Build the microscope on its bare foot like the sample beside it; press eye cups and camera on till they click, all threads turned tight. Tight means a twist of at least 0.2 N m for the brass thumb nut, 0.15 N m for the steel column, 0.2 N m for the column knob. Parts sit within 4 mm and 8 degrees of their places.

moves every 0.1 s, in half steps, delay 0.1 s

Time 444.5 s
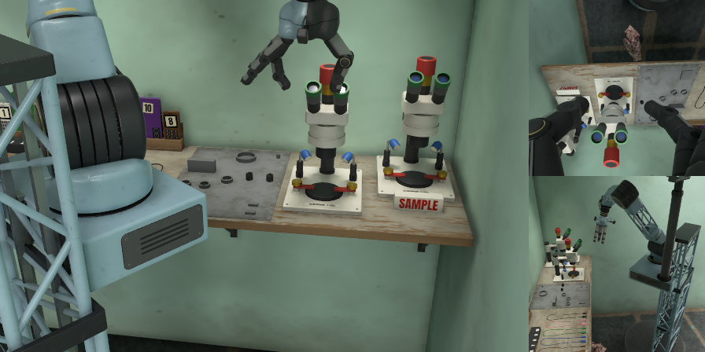C525 R524581542506598520403500525080t500448676i530624657m500551678r470625657e411475527

hold
hold
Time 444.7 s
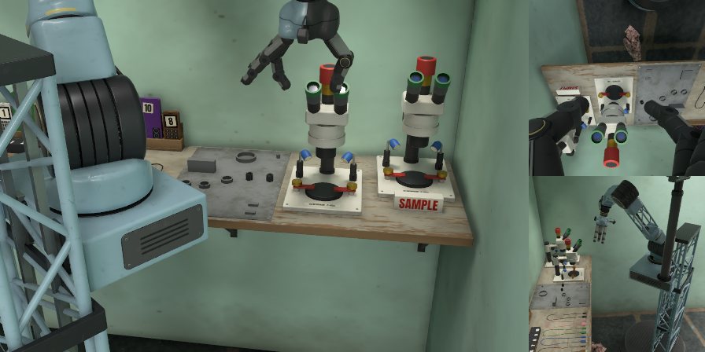C525 R524581542506598520403500525080t500448676i530624657m500551678r470625657e411475527

done
